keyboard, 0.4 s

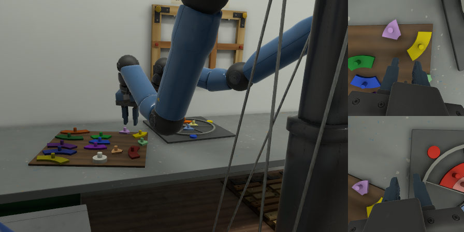R -85 329 1283, -23 92 32, 81 0 59, 28. L -154 330 1145, 2 98 20, 99 1 -15, 28. Base. Camera 409, 1 26 97, 100 -4 0

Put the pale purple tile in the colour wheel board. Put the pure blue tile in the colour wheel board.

B -14 58 -0.3
